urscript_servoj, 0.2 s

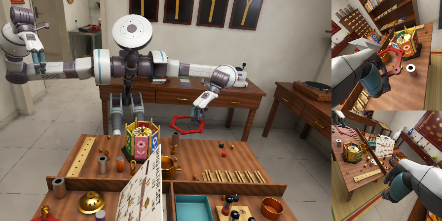R joints 8 80 83 125 108 -103 13, 422 -477 1154, 0 0 -100, 94 34 0, 24, tips 21 35 153, 30 80 155, 6 81 154. L joints 124 76 -77 117 106 -62 -18, 651 287 938, 2 -3 -100, -53 85 -4, 0, tips 23 -43 132, 27 -74 135, 8 -50 80. Torso joints 270. Base. Camera 1542 -189 1475, -85 28 -44, 27 96 8
servoj([0.1418, 1.4017, 1.4516, 2.1740, 1.8876, -1.7908, 0.2291]) # right
rq_move(203) # right
set_thumb([0.021, 0.035, 0.153]) # right
set_index([0.030, 0.080, 0.155]) # right
set_middle([0.006, 0.081, 0.154]) # right
servoj([2.1712, 1.3185, -1.3484, 2.0421, 1.8448, -1.0821, -0.3172]) # left
rq_move(255) # left
set_thumb([0.023, -0.043, 0.132]) # left
set_index([0.027, -0.074, 0.135]) # left
set_middle([0.008, -0.050, 0.080]) # left
set_torso([0.270])
set_base([0.000, 0.000, 0.0000])

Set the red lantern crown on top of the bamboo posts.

set_thumb([0.022, 0.035, 0.153]) # right
set_index([0.030, 0.080, 0.154]) # right
servoj([2.1748, 1.2304, -1.3075, 2.0823, 1.8619, -1.0977, -0.2803]) # left
set_thumb([0.025, -0.055, 0.127]) # left
set_index([0.029, -0.061, 0.128]) # left
